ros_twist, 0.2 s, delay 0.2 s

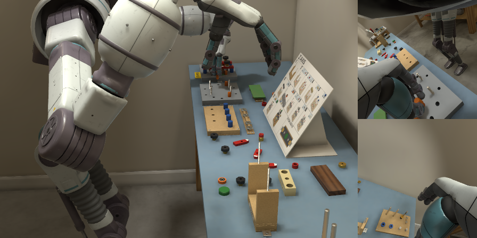R 470 -601 1352, 1 1 -100, 96 -26 1, 119, tips 21 -14 152, 30 130 154, 6 130 155. L 532 617 901, 0 -2 -100, 21 98 -2, 5, tips 22 -43 153, 34 -69 155, 8 -69 154. Base. Camera 331 -1613 1696, 0 91 -42, 100 -2 -3

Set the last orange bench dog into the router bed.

right_twist: {linear: {x: 0.000, y: 0.000, z: 0.000}, angular: {x: 0.00, y: 0.00, z: 0.00}}
right_gripper: {position: 0.119}
right_thumb: {thumb_x: 0.000, thumb_y: 0.000, thumb_z: 0.000}
right_index: {index_x: 0.000, index_y: 0.000, index_z: 0.000}
right_middle: {middle_x: 0.000, middle_y: 0.000, middle_z: 0.000}
left_twist: {linear: {x: 0.002, y: 0.003, z: -0.002}, angular: {x: 0.00, y: 0.00, z: 0.00}}
left_gripper: {position: 0.000}
left_thumb: {thumb_x: 0.000, thumb_y: 0.000, thumb_z: 0.000}
left_index: {index_x: 0.000, index_y: 0.000, index_z: 0.000}
left_middle: {middle_x: 0.000, middle_y: 0.000, middle_z: 0.000}
cmd_vel: {linear: {x: 0.000, y: 0.000}, angular: {z: 0.00}}
